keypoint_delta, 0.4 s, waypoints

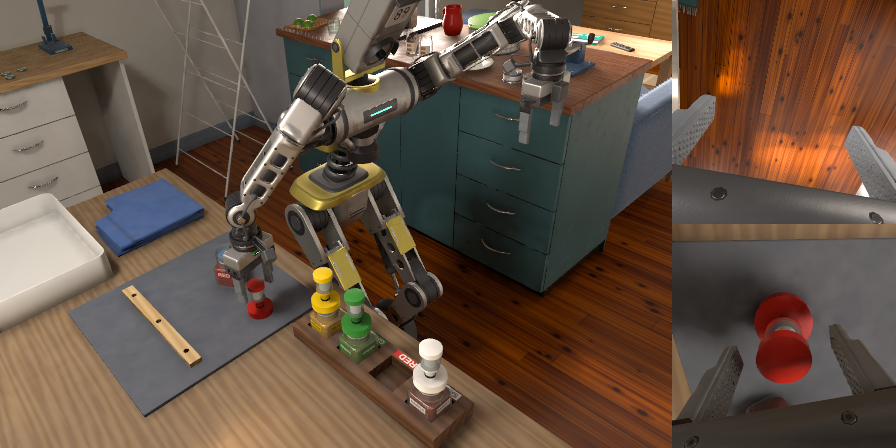R -244 815 978, -1 100 0, -59 0 -81, 74. L 414 563 1166, 0 100 0, 76 0 65, 110. Base. Camera 894, -4 56 83, 100 8 0

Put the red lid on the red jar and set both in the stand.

R500555500 L500500500 B500500500
